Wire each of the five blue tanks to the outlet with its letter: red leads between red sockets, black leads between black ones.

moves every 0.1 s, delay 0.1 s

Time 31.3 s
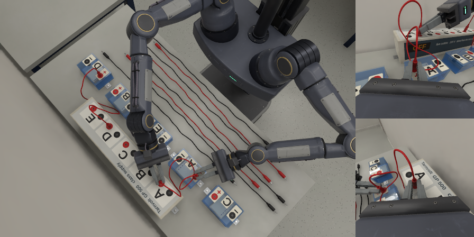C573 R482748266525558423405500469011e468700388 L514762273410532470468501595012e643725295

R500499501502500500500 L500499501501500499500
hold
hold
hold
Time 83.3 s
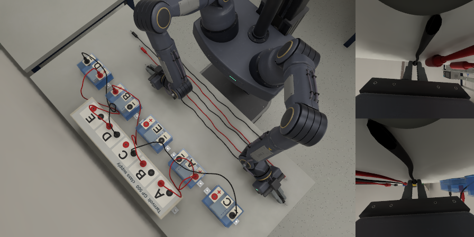C573 R466778392440550563427500431012e479680386 L598778252559549436573500568011e579673298

hold
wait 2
R501496501 L499495501
R501489500e499493506 L498488502
R501477498499501499500e499483512 L496477503501500501500
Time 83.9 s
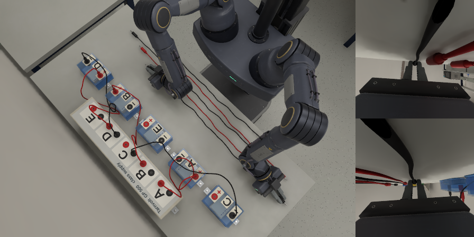C573 R466777392441550563427500431011e479680386 L598777251559550436574500568011e579672298

R499469495496502499500e501474518 L492468503502500502500
R495462490491504497500e500465530 L483461503504499505500
R490459486486506495500 L475458502507498508500
R484457481481508493500 L468456500509498511500
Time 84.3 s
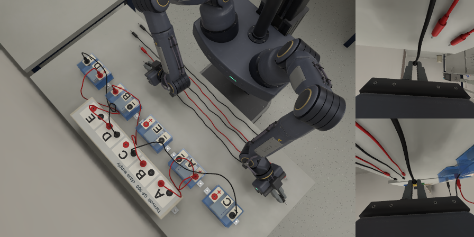C573 R465763388446559560424496435011e479669395 L592763252556556439573501568011e584660305

R482456478478509492500 L463455498510498513500
R481455477477509491500 L461454498511498513500
R481454476477509491500 L460454499511498514500
R480454475477509492500 L460455499511498514500
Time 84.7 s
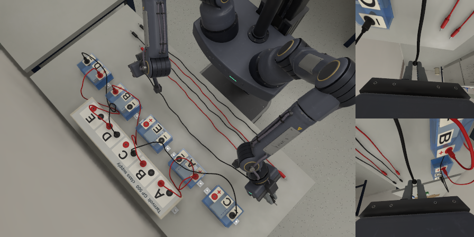C573 R457743378462582543415487449011e480653416 L575743251545575452570504571011e594648316

R481458475478509492500 L460459499511498513500
R483465474479508492500 L455466500512497513500
R484473475481508493500 L450474501512497514500
R484482473483507494500 L443482501512498515500
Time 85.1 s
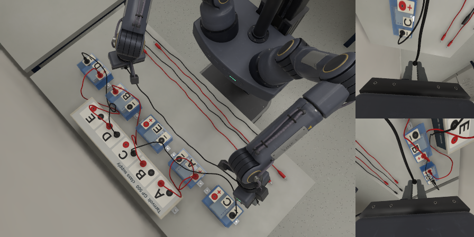C573 R449726367477596517407484466011e481648429 L556726251529590468566505575011e596646318

R486490474485506495500e489509500 L440490501512498515500e477522478
R487493473486506495500 L437493501512497515500
R487493473486506495500 L437493501512497515500
R488494475486505495500 L439493504512497515500
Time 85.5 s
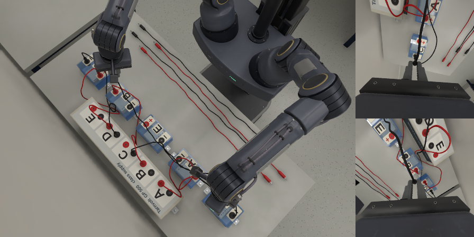C573 R442721354486599497403486478011e477651430 L529722251509599486562505578011e585655310

R491497476485506495500 L440494509512497516500
R498505482485506495500 L445500518512497516500
R506513489485506495500 L449505526512497516500
R514519494484506494500 L448510531512497516500
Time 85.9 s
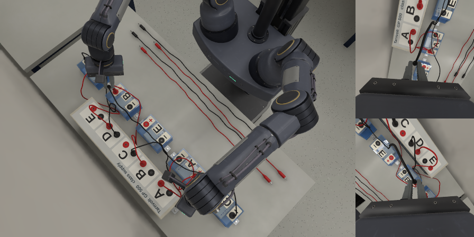C573 R439722345493597476401490490011e474654430 L503721257486599505558504582011e572667305

R519525497484506494500 L448514533512497516500
R519529499486506494500 L452517532512498515500
R517530500487505495500 L459518529510498513500
R512532500491503497500 L472519520507498509500
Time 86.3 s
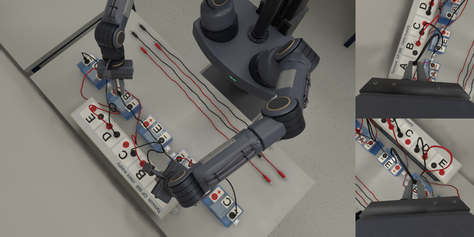C573 R446734343497590455400498501011e473654438 L481728271464591522554501584011e567673303

R508534500495502498500 L484520513504499506500
R504534500 L494520505
R502532500499500500500 L500521502
R501525500 L502519500
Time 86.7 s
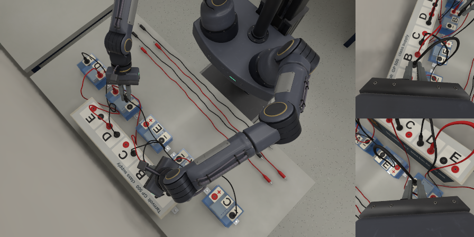C573 R449749343499586449400500503011e469658439 L474737275457587526553500585011e566677300

R501519501 L501517500
R501512501 L501512500500500500500
R501508501 L501507501
L502502501
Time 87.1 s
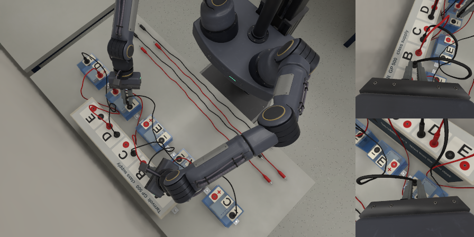C573 R449757343499586449400500503011e466662436 L474744275457587526553500585011e566680299

hold
L501499500
hold
hold
R501501501 L501501501
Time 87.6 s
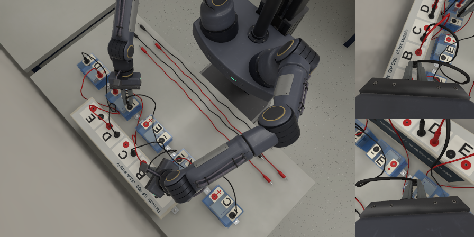C573 R449758343498586449400500503011e466662436 L474744275457587526553500585011e566680299

R501504501 L502504500
R501505500 L502505500
R501505500 L501505500
R500505501 L501505501
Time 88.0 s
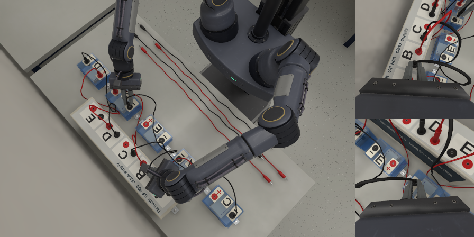C573 R449759343498586449400500503011e465663435 L474746275457587526553500585011e566681299

R500505501 L501505501
R501505501 L500505501
R500506501 L500505501
R500507501 L500507501
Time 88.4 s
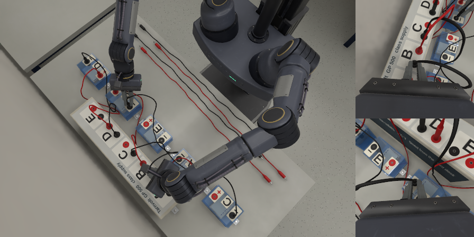C573 R449761343498586449400500503011e465664434 L474748275457587526553500585011e566682298

R500508501 L500508501
R500508501 L500508501
R500510501 L500509501
R500499500500500500500 L500499500
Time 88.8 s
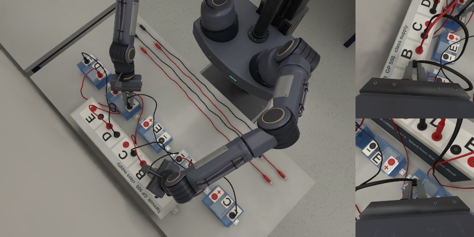C573 R449763343498586448400500503011e464665434 L474749275457586526553501585011e566683298

R500499500501500500500
L500499501
hold
hold
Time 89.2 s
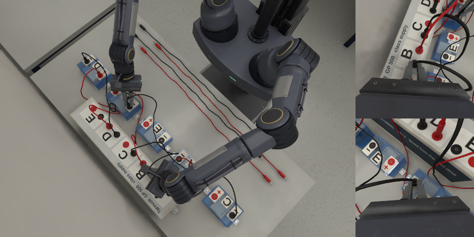C573 R449763343499586449400500503011e464665434 L474749275458587527553500585011e566683298

hold
R500506501501500500500 L501508501499500499500
R501512502502500500500 L501516501499500498500
R501513502503500500500 L501518501
L501514501500500498500
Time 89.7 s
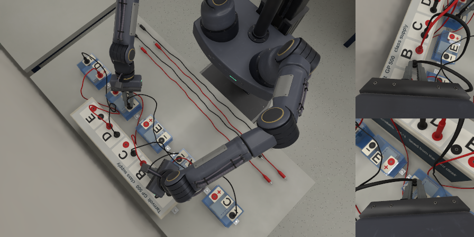C573 R449763343498586449400499503011e464665433 L474750275458587525553501585011e565683298

hold
hold
R500505502501500499500 L501507501500500499500
R500502501500500499510 L500502501501500500510
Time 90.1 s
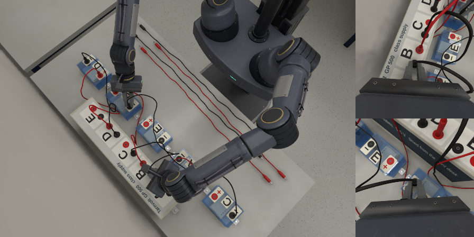C573 R449764343498586449400499503011e464665432 L474751275457587526552501585011e565683298

R500501501 L500501501
R500501501500501500500
hold
hold
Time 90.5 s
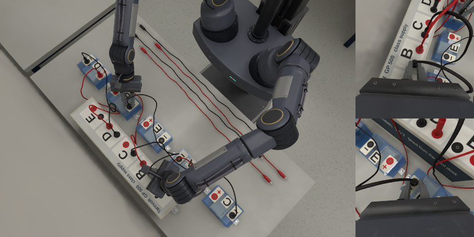C573 R449765343499586449400500503021e464666433 L474751275457586527553500585011e566683298

hold
hold
hold
hold
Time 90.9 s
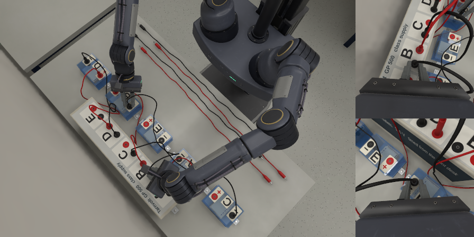C573 R449764343498586449400500503021e464665433 L474751275457587526552500585021e566683298

hold
R501499501 L501498501
R501496504 L501492501
R501492507 L501484501
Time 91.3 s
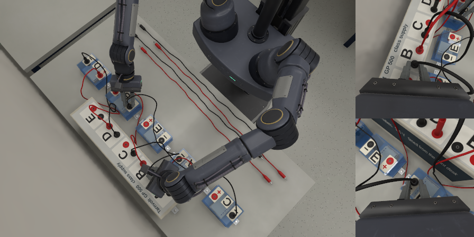C573 R449764343498586449400500504021e464665433 L474751275458587526553500585021e566683298

R502485512 L502473502
R502479518 L504464503
R501472522501499501500 L512463509499500500500
R502468522503498501500 L520468514498501498500
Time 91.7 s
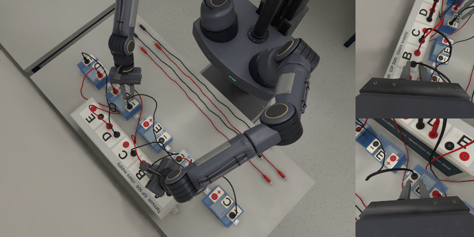C573 R449757349498586449400500503021e467661440 L475738276457587526552500585021e567678300

R505465523508497503500 L530475515496501495500
R507465524513495505500 L537484514494501492500
R508465524519492507500 L542490508491502489500
R509468524523491508500 L543493503489503486500
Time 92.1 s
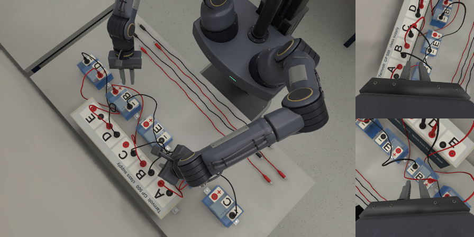C573 R451742360496592462400494497021e476651447 L489729282466592520554502584021e577664305

R509470524525491508500 L544494501488503485500
R510473525525491509500 L545496501487503484500
R510483527524491509500 L548501501486503483500
R511493528523491509500 L553506501485504481500
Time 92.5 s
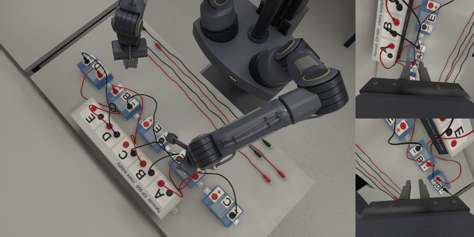C573 R455729370486599496403486479021e485645444 L508727282488599502558505581021e584653313

R511505528522492508500 L556511501484504480500
R512513529522492508500 L559514501482504479500
R513516530522491508500e494504483 L560516501482504478500
R513516530522491508500 L559516501482503478500
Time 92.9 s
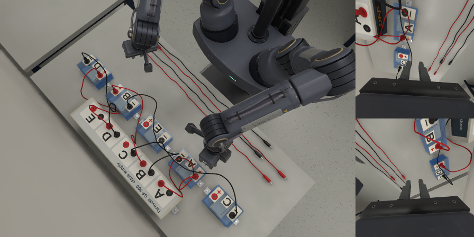C573 R460732383473593526409484462021e486644438 L533732282517596477565507576021e590645321

R512518529522492508500 L557517501482503479500
R511520527522492508500 L553519500483504479500
R511523525524491508500 L552523501483504479500e483507494
R510525523523491508500 L547526501484503480500e475513489
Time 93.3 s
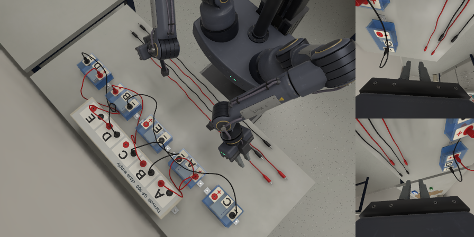C573 R465741395457575551417489445021e483647428 L558740282544576452570504571021e589642325

R508527521521492508500 L541528500486503482500e467519486
R506529518517493507500 L533529500488503486500e463524483
R503532513511496504500 L523532500492502491500
R500535509505498501500 L514535499496500496500
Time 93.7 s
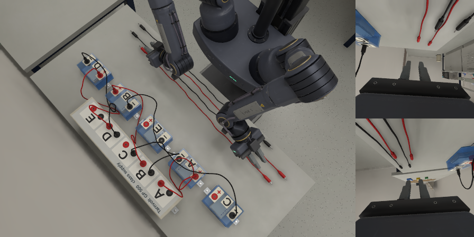C573 R468753403443552564425499434021e479658408 L574753282557552436574501567021e576650319

R498535506502500500500 L508535497
R498532505 L505532497500500500500
R498525503e491522490 L503525499
R499516502e493515495 L501515500
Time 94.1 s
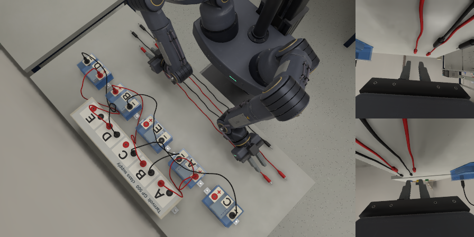C573 R467768406443549565425500434021e475670397 L577768280558550435574500567021e565662312

R500508502 L501507500
hold
hold
hold
R497501504500500500496 L504501497
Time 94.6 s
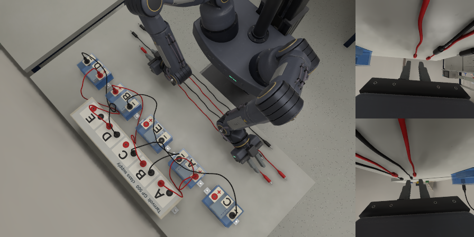C573 R467771406443550565425500434021e473674396 L578771280558550435574500567021e562666310

R494502508 L508502493
R490504513 L512504489
R487506516 L514506485500501500500
R488507515 L513507486
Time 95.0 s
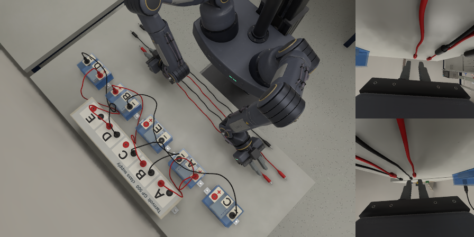C573 R464773409443550565425500434017e472675398 L581772277558550435574500567021e564667309

R490507512 L511508489
R494508508 L507508493
R497509505 L504508497
R499508503 L503507499
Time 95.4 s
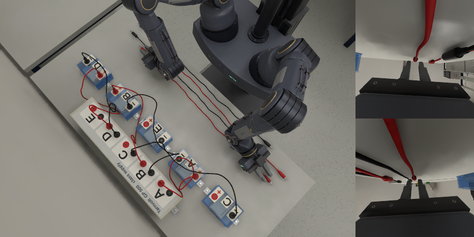C573 R459776414443550565425500434017e469676400 L585776272557550435575500566021e565670306

R500505502 L502505499
R500502501499500500500 L501502500
hold
L500500501
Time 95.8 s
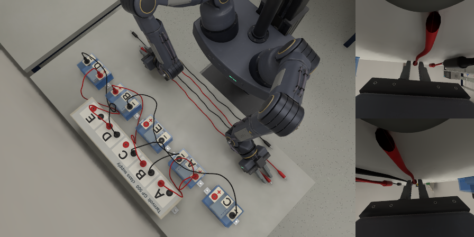C573 R459778415443550565425500434017e468678399 L586778271557550435575500566021e565672304

R500501501500500500483 L500500501500500500479
hold
hold
hold
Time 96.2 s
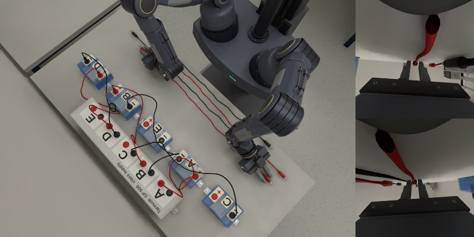C573 R459778415443550565425500434017e468678399 L586778271557549435575500566020e564672304

hold
hold
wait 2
R501495501 L499495501
R502488500 L498487501
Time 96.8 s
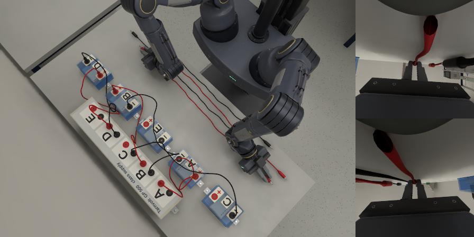C573 R459778415443550565425500434011e468678399 L586778271558550435575500566011e564672304

R501477496498500499500e504479514 L497476501501500502500
R500468491497500498500e507470521 L494468500503499504500
R496462483494501496500e510463530 L488462495505497508500
R491459475490502493500 L483459489507495512500
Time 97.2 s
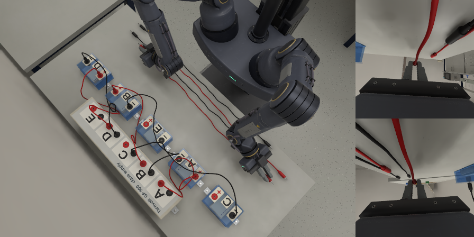C573 R459767412444554563425499434011e470669405 L583767271556554437574501567011e570662309

R486458468487502491500 L478457484510493517500
R484458463485502490500 L475457482511492520500
R484458461485502489500 L474458481511493520500
R484458461485502489500 L473458481512493520500
